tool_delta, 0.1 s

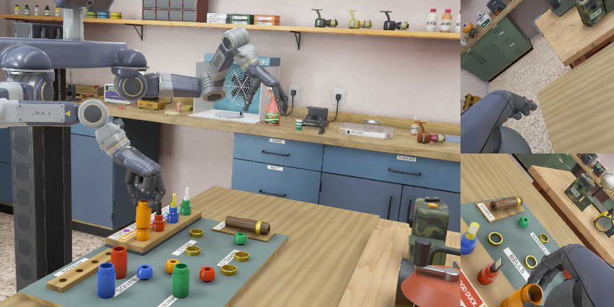R -184 382 1143, 2 100 -1, 100 -2 -6, 20, tips 15 28 124, 24 63 125, 6 63 124, -10 43 56, -22 42 51. L 117 196 1552, -1 100 0, -95 -1 32, 96, tips 15 12 123, 21 -106 124, 4 -106 125, -13 -107 122, -28 -104 102. Base. Camera 511, 1 22 98, 100 -6 0

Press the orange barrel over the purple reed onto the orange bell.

R499502496499500500485t503526491i498486495m500490497r500500500l500500500 L502499499500500500500 B500500500
